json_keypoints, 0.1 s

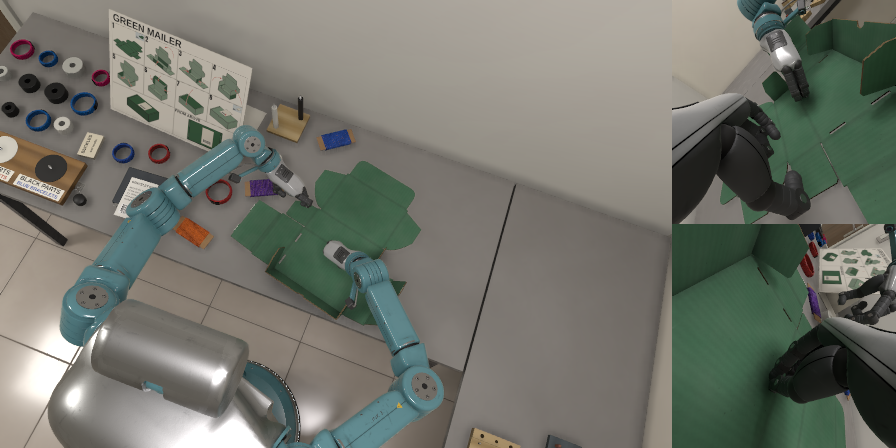R 553 -25 18, 32 2 -95, 5 100 4, 0, tips 15 43 124, 22 51 123, 4 50 122. L 587 158 76, 1 -14 -99, -12 98 -14, 29, tips 16 -17 107, 16 -78 107, 6 -43 74. Base. Camera 146 -209 1381, 32 17 -93, 58 -81 5
{"right": {"points": [514.4, -27.4, 131.5, 552.3, -34.6, 17.5, 553.2, -14.7, 18.3], "thumb": [15.5, 43.4, 123.9], "index": [21.7, 51.1, 123.2], "middle": [4.1, 50.4, 122.2]}, "left": {"points": [585.7, 175.2, 194.5, 584.4, 182.5, 72.2, 590.1, 134.3, 79.1], "thumb": [16.0, -16.6, 106.7], "index": [15.9, -77.8, 107.4], "middle": [6.0, -43.4, 74.4]}, "base": [0.0, 0.0, 0.000]}

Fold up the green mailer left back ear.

{"right": {"points": [515.6, -29.9, 116.9, 552.3, -38.5, 2.5, 553.2, -18.4, 3.1], "thumb": [20.0, 55.3, 119.7], "index": [20.5, 42.4, 119.3], "middle": [3.9, 50.1, 122.1]}, "left": {"points": [588.8, 173.1, 148.5, 587.4, 180.3, 26.3, 593.2, 132.8, 33.0], "thumb": [15.9, -16.5, 106.6], "index": [15.9, -77.6, 107.4], "middle": [6.0, -43.4, 74.5]}, "base": [0.0, -0.1, 0.000]}
